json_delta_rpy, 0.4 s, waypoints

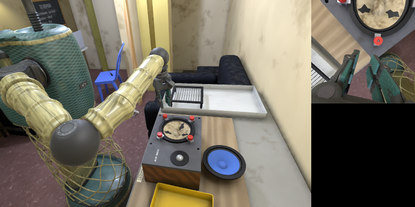R 633 36 1064, 5 0 -100, -80 -60 -4, 28. Base. Camera 854 -664 1551, -30 78 -56, 95 31 -8

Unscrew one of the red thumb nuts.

{"arm": {"position": {"x": 17.3, "y": -57.3, "z": -2.2}, "rotation": {"roll": -0.6, "pitch": 2.7, "yaw": -21.8}}}
